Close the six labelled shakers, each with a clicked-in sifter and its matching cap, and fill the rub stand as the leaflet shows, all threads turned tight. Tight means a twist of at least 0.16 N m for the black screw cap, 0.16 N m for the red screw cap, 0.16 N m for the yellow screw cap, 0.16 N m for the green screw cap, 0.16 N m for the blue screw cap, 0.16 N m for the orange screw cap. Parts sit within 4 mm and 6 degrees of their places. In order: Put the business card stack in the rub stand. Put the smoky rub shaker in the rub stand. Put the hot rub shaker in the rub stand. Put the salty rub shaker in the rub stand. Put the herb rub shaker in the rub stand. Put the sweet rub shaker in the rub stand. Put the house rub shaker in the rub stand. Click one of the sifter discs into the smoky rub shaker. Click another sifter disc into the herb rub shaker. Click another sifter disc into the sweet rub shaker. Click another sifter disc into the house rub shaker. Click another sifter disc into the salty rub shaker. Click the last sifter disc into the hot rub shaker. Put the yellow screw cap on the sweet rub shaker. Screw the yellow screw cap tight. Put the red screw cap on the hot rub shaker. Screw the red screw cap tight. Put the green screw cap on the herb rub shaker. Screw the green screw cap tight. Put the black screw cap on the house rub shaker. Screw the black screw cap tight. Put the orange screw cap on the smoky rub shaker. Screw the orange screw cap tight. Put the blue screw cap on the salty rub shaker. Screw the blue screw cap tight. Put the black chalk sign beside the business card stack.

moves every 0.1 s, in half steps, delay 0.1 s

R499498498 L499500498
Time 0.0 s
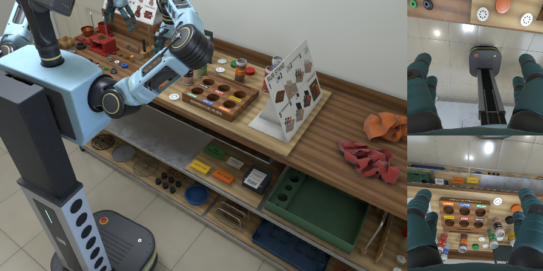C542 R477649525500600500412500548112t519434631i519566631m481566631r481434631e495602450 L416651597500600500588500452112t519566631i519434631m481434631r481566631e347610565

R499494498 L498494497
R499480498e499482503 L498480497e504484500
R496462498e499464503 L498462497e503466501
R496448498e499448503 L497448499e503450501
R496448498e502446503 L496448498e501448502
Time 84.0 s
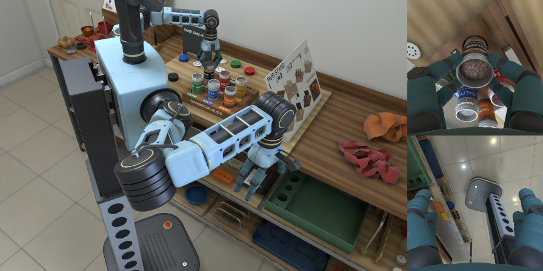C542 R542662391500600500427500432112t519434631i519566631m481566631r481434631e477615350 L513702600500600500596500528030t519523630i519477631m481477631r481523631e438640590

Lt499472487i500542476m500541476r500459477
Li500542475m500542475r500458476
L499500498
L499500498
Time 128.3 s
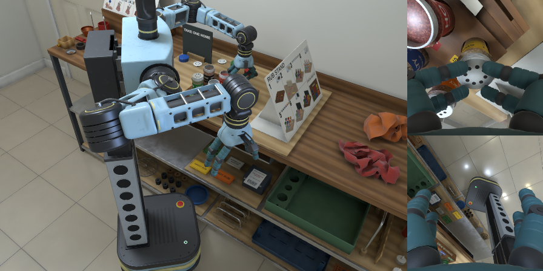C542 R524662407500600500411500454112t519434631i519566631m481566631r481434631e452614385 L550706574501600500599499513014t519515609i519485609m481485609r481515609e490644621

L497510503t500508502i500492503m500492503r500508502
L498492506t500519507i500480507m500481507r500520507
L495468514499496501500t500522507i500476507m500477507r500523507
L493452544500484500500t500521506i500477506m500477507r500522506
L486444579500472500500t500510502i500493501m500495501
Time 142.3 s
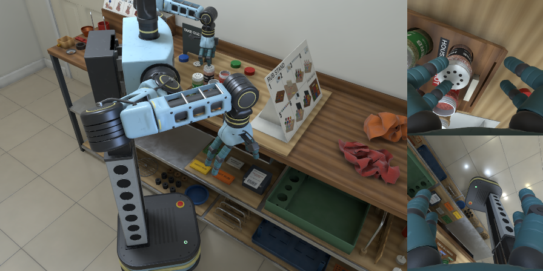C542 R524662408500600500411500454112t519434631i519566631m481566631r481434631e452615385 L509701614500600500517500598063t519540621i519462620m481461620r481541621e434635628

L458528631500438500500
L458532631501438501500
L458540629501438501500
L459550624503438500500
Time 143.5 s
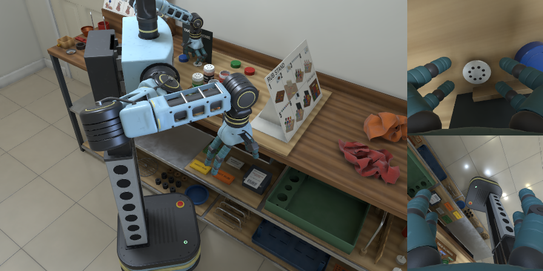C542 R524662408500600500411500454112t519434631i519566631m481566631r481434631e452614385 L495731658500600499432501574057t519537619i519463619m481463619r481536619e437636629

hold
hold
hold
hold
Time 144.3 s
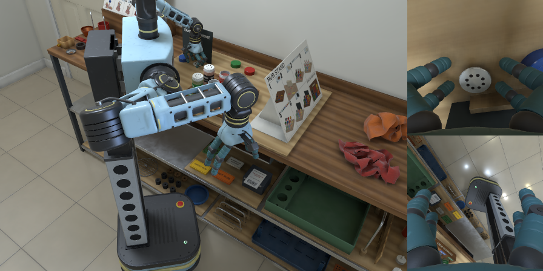C542 R524662408500600500411500454112t519434631i519566631m481566631r481434631e452614385 L495735658500600500432500573057t519537619i519463619m481463619r481536619e439637629

hold
hold
hold
Lt500492494i500508494m500508494r500491494
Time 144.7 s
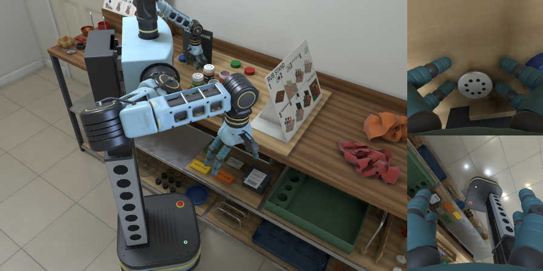C542 R524662408500600500411500454112t519434631i519566631m481566631r481434631e452614385 L495736658500600500432500573057t519537619i519464619m481464619r481536619e440637630

Lt500488491i500512491m500512491r500488491
L500502500t500489491i500511491m500511491r500489491
Lt500499500i500500501m500500501r500500501
Lt500502503i500500502m500502502r500498502
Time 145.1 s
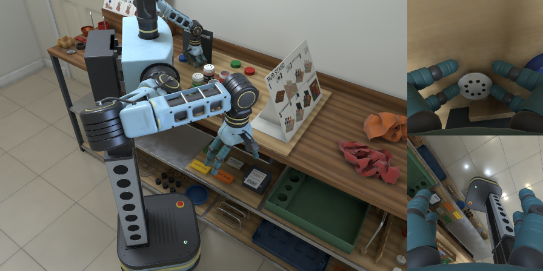C542 R524662408500600500411500454112t519434631i519566631m481566631r481434631e452614385 L495737658500600500432499573036t519526611i519474611m481473611r481527611e440638630

Lt500497498i500506497m500506497r500494497
Li500507495
Lr500494496
Li500503498m500505497
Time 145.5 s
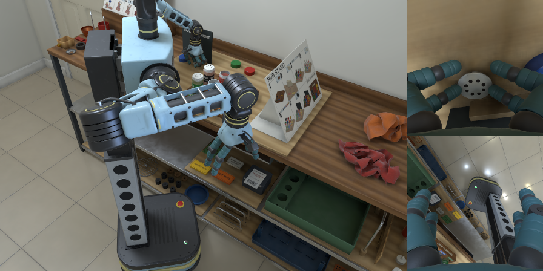C542 R524662408500600500411500454112t519434631i519566631m481566631r481434631e452614385 L495737658500600500432499573029t519523609i519478609m481474611r481526611e440638630

Lt500499499i500502499m500506497r500494497
Lt500499500i500502499m500507497r500493497
Lt500498500i500502499m500508497r500492497
Lt500498500i500503499m500508497r500492496
Lt500498499i500503499m500509496r500491495
Lt500502500i500496501m500503498r500497498
hold
Lm500504498r500496498
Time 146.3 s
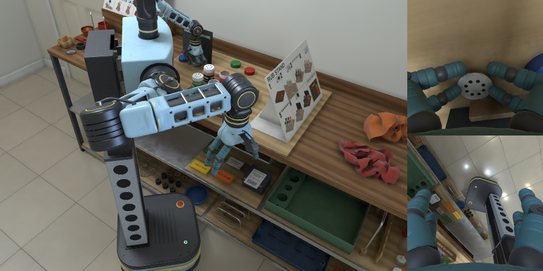C542 R524662408500600500411500454112t519434631i519566631m481566631r481434631e452614385 L495737658500600500432499573027t519522608i519479608m481474610r481526610e440638630

L499498499m500505498r500495498
L499492499m500505497r500495497
L499486499
L500474500m500506497r500494496e484500497
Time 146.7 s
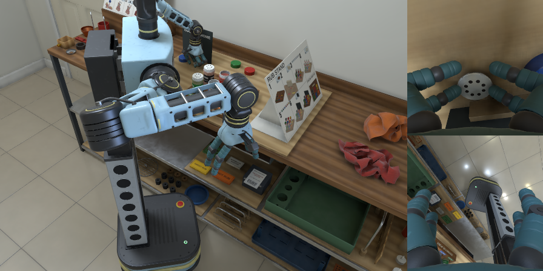C542 R524662408500600500411500454112t519434631i519566631m481566631r481434631e452614385 L495736658500600500432499573030t519523609i519477609m481474610r481526610e439637630

L501464499e480498496
L501446496m500507496r500493496e468494493
L501430493e465492491
L503410481m500508496r500492496
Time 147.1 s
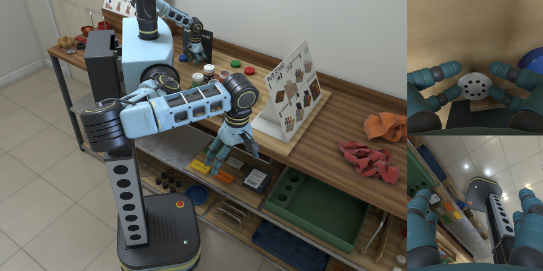C542 R524662408500600500411500454112t519434631i519566631m481566631r481434631e452615385 L496730658500600501432499573030t519523609i519477609m481474610r481526610e435637629

L505398470500504500500
L510392450500520500500m500509496r500491496
L514392430499540501500r500491495
L520402408499560501500m500510495
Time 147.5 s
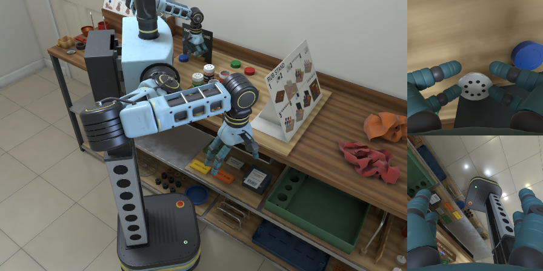C542 R524662408500600500411500454112t519434631i519566631m481566631r481434631e452615385 L497715653500600501435499576030t519523609i519477609m481475610r481525610e429634626

L523416392499572501500r500490495e481496491
L527434379499576501500e490502496
L529448371499578501500m500511495r500489495
L530462364497578500500
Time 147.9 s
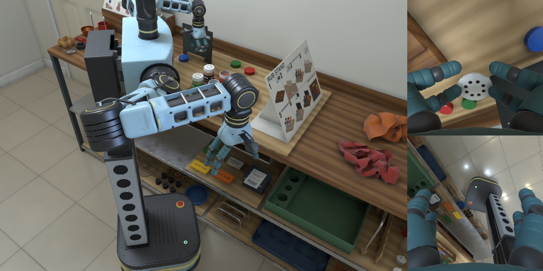C542 R524662408500600500411500454112t519434631i519566631m481566631r481434631e452615385 L501702636500600501467499594030t519523609i519477609m481475610r481525610e426634625

L530474361497580500500m500511494r500489494
L531484359496580502500m500512494r500488494
L531490356497580503500
L531494356499580501500m500513494
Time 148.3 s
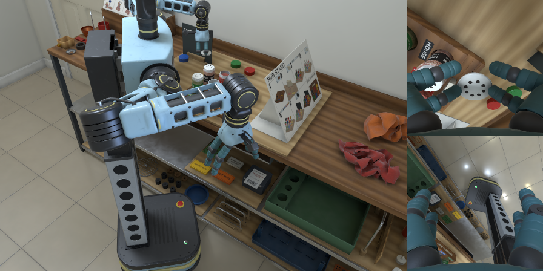C542 R524662408500600500411500454112t519434631i519566631m481566631r481434631e452615385 L506698615500600501509499600030t519523609i519477609m481475610r481525610e432634627

L531496356497580500500m500513493r500487493
L531498356497580500500
L530500358497580500500m500514493r500486493
L529504362497578500500
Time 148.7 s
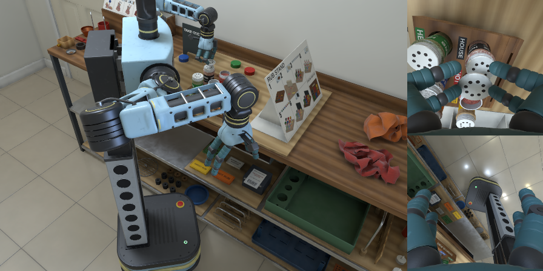C542 R524662408500600500411500454112t519434631i519566631m481566631r481434631e452615385 L511697593500600501550499587030t519523609i519477609m481475610r481525610e448637631

L526510371497576500500m500514492
L520520400497562500500m500515492r500485492e604522494
L513526431497546500500e573512493
L505522464497528500500e537508495
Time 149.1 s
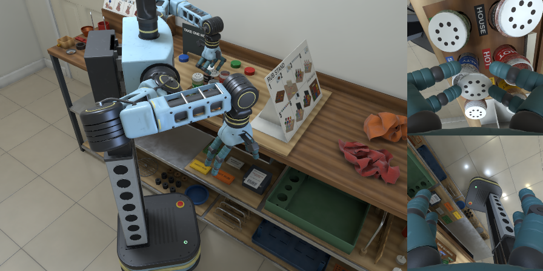C542 R525662408500600500411500454112t519434631i519566631m481566631r481434631e452614385 L515699574499600501579500562030t519523609i519477609m481475610r481525610e465641631

L500514484m500516491r500484491e514504499
Le501504501
hold
Lm500517490r500483491
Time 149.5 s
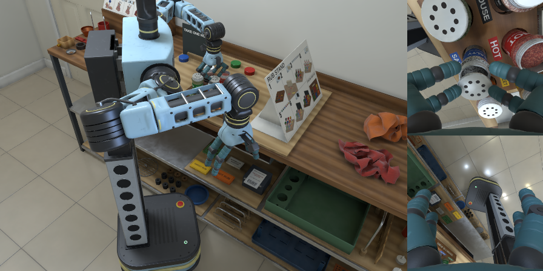C542 R524662408500600500411500454112t519434631i519566631m481566631r481434631e452615385 L516701571499600500584500555030t519523609i519477609m481475610r481525610e468641630

hold
L497502500r500482490
L496508502m500518489
L496518502
L496524502
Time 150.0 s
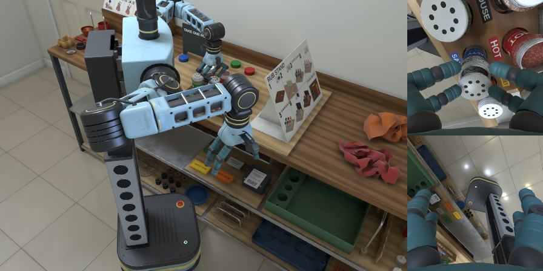C542 R524662408500600500411500454112t519434631i519566631m481566631r481434631e452615385 L516702571499600500584501554030t519523609i519477609m481475610r481525610e467642630

L496526502m500519489r500481489
L497518500m500519488
L499510501t500505503i500495503m500516493r500484493
Lt500509507i500491507m500513499r500487499
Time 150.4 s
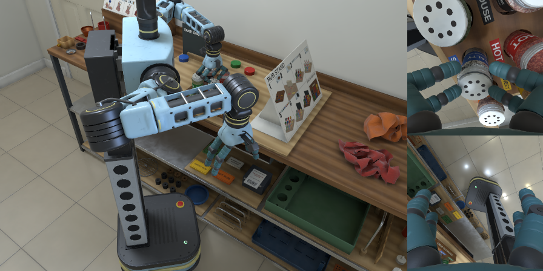C542 R524662408500600500411500454112t519434631i519566631m481566631r481434631e452615385 L515706572499600500584501555030t519523609i519477609m481475610r481525610e467643630

L497502500m500512500r500488500
Lm500511501r500490501
Lm500510500r500491500
Lm500508500r500492500
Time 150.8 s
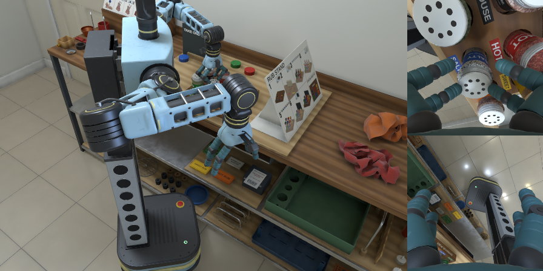C542 R524662408500600500411500454112t519434631i519566631m481566631r481434631e452615385 L515705571500600500584500555047t519532615i519469616m481475614r481525614e467642630

L499508501m500506500r500493501
L499498501m500505500r500494501
L500490500t500495495i500505495m500500499r500499499
L504490493t500490493i500509493m500496499r500504499
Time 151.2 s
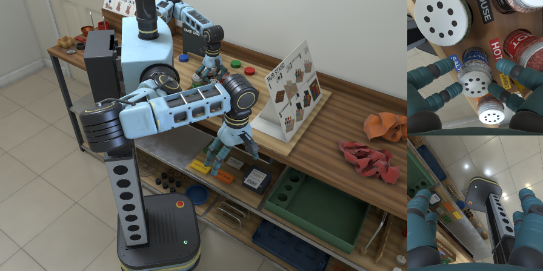C542 R524662408500600500411500454112t519434631i519566631m481566631r481434631e452615385 L515704572500600500584500555046t519531615i519469615m481475615r481525615e467642630

L509492484501500499500i500509494m500494500r500505500
L513496477t500491497i500508496m500494500r500506500
L514500475t500500499i500501499m500501497r500498497
Lt500499499i500503498m500508495r500492495
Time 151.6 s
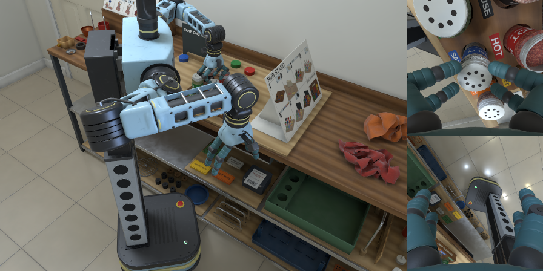C542 R524662408500600500411500454112t519434631i519566631m481566631r481434631e452615385 L517703569500600500584500554026t519521609i519478609m481471614r481529614e471643629

L505500491t500497500i500504500m500503497r500497497
Lm500508497r500493497
Lt500500501i500501500m500499500r500501500
Lt500498499i500504498m500503498r500497498
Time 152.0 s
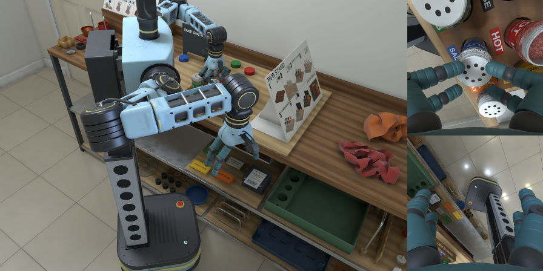C542 R524662408500600500411500454112t519434631i519566631m481566631r481434631e452615385 L518704567500600500584499555022t519519609i519481609m481477610r481523610e473643629

Lt500498500i500503500m500505498r500495498
Lt500497500m500506498r500494498
Li500501501m500506499r500494499
Lt500499500i500502500m500502499r500498499
L497502500t500496498i500506497m500505497r500495497
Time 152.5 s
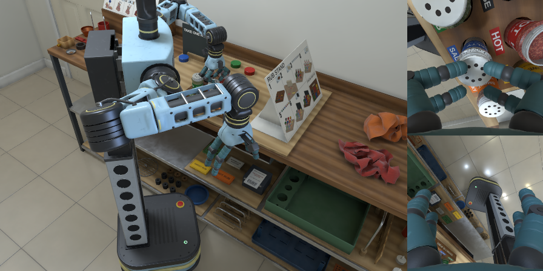C542 R525662408500600500411500454112t519434631i519566631m481566631r481434631e452615385 L518704567500600500584499555016t519516609i519484609m481483609r481517609e473643629

L497510500t500500501i500500501m500501500r500499500
L497518500t500501501i500499501r500499501
L497524500t500502501m500499502
L497524500
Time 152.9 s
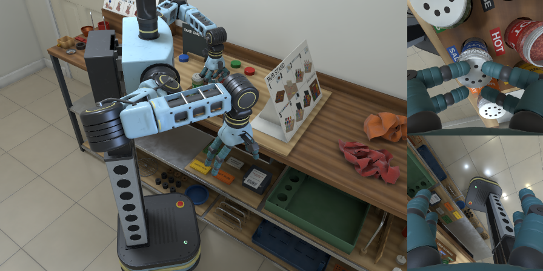C542 R524662408500600500411500454112t519434631i519566631m481566631r481434631e452615385 L518705567500600500584500555014t519516609i519485609m481484608r481516608e473644629

L497524500
L497528500i500498501
hold
Lt500501502i500499502
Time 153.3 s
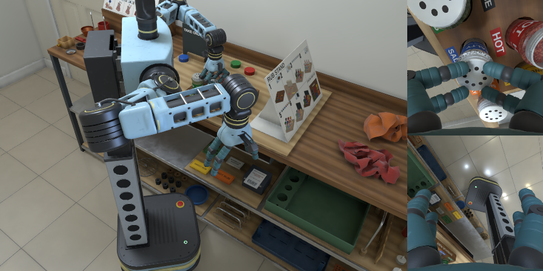C542 R524662407500600500411500454112t519434631i519566631m481566631r481434631e452614385 L518706567501600501584499555014t519516607i519485607m481485607r481516607e473644629

L499518501t500499501i500502500m500502500r500498500
L499512501t500497499i500505498m500505498r500495498
L499510501t500496498i500507497m500507497r500493497
Lt500497499i500505498m500505498
L496508499t500498500i500502500m500503500r500497500
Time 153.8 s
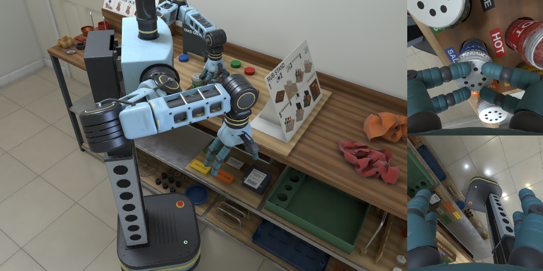C542 R524662408500600500411500454112t519434631i519566631m481566631r481434631e452615385 L519706568501600501584499555007t519513606i519490605m481489605r481511605e473645629

Lt500503503i500493504m500494504r500506504
Lt500504505m500493505
Lt500505505
Lt500505505i500495504m500495504r500505504
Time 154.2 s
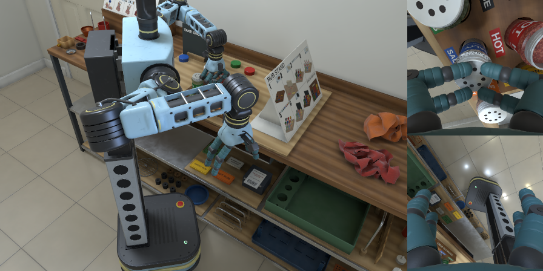C542 R524662408500600500411500454112t519434631i519566631m481566631r481434631e452615385 L518706567501600501584499554010t519514607i519487606m481488606r481513606e473644629

Li500496504m500495504r500505504
L500500503500500500500t500505505i500496504m500495504
Li500495504m500494504r500505504
Lr500505503
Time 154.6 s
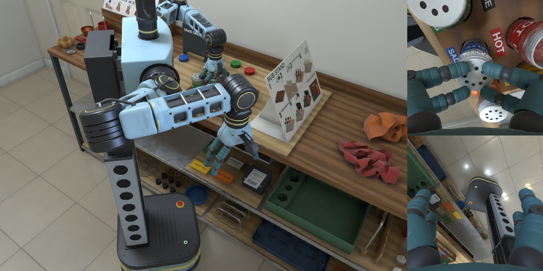C542 R524662407500600500411500454112t519434631i519566631m481566631r481434631e452615385 L518706567501600501584499555015t519516609i519485609m481485609r481516609e473644629

Lm500495503
L499506501t500504503i500496502
hold
Lt500503502r500501501
Li500498501m500498502
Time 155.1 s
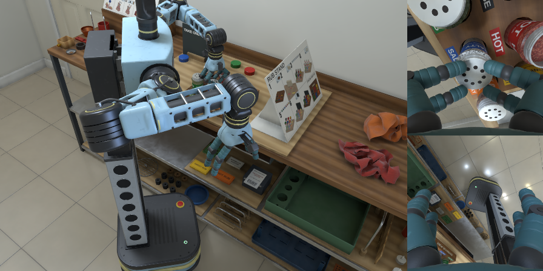C542 R524662407500600500411500454112t519434631i519566631m481566631r481434631e452615385 L518705567501600501584499555019t518517610i519482610m481482610r481518610e473644629

Lt499502501r500500501
Li500499501
L499512501499500501500m500499501r500499500
L497522500497500503500t500501501i500500501
L496530502t500501501r500498500
L496536502t500501501i500500501m500500501
L497536503i500500501
Lt500500502
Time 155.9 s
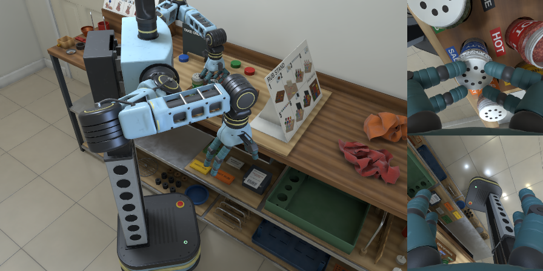C542 R524662407500600500411500454112t519434631i519566631m481566631r481434631e452614385 L518706567501600501584499555018t518518608i519483608m481483608r481517609e473644629

L499530501i500500502
L500522503i500500503r500500502
L500520503t501500504m500499504r500500503
Li500500504
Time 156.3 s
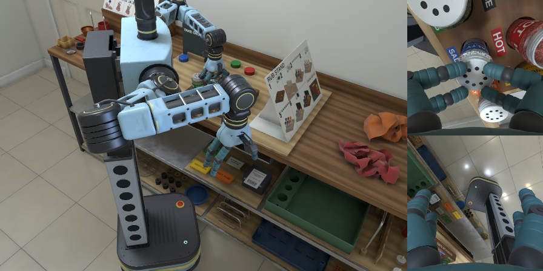C542 R524662407500600500411500454112t519434631i519566631m481566631r481434631e452615385 L518706567501600500584499555016t518516607i519484608m481484608r481515608e473645629

Lt501501505m500499505r500501503
L499520504
Li500498504r500503503
Lr500503503
Lt500503504i500497503m500497504r500504503
L499508504t500515505i500485505m500485506r500516504
L499486507t501522509i500477508m500477509r500523508
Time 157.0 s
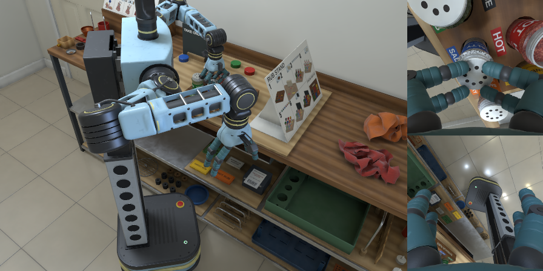C542 R524662407500600500411500454112t519434631i519566631m481566631r481434631e452615385 L518706567500600500584499554013t517515609i519485609m481485609r481515609e473644629

L499470528499486501500t501526509i500475508m500474509r500525507
L499462558499464501500t500517505i500478505m500477506r500517504
L496466592500440500500t500500499i500492502m500485503r500501500
L491474618500426500500t500495497i500502498m500501498r500498498
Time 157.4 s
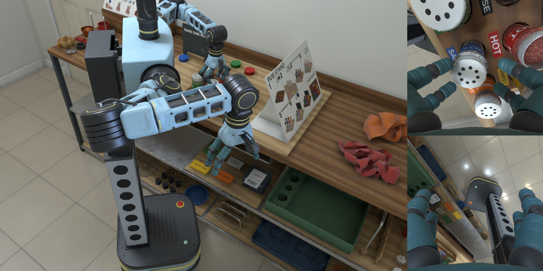C542 R525662408500600500411500454112t519434631i519566631m481566631r481434631e452615385 L518702572499600500578501563054t518536618i519465617m481464618r481533616e467642630

L491486634500418500500i500504497m500505496r500497498
L491496642500416500500i500504497m500506496
L493504646501416501500t500499499
L493508646503416500500
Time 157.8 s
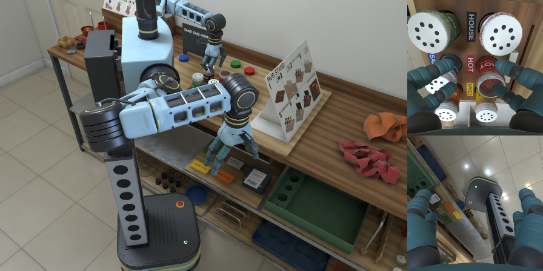C542 R524662408500600500411500454112t519434631i519566631m481566631r481434631e452615385 L517699593500600499544501590046t518531615i519469615m481468615r481531615e450638631

L493510644503416500500
L493512641503416500500
L493516625503416500500
L493520601501416501500
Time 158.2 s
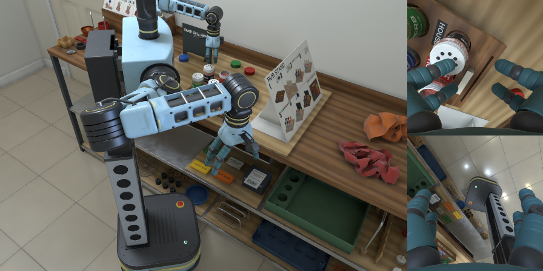C542 R524662408500600500411500454112t519434631i519566631m481566631r481434631e452615385 L517701615500600499500501600045t519530614i519469614m481469615r481531614e442635630

L496518568501430501500
L497512537
L498506517
L499502504
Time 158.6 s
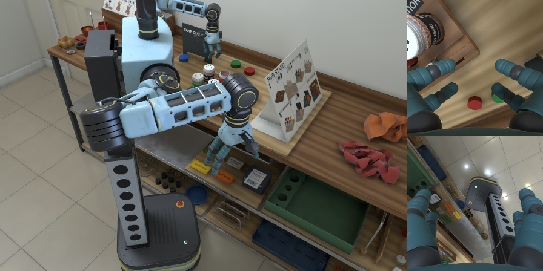C542 R524662408500600500411500454112t519434631i519566631m481566631r481434631e452615385 L516703626499600499465501594045t519530614i519469614m481469615r481531614e441635630

L500500500501498499500
L499500499
hold
hold
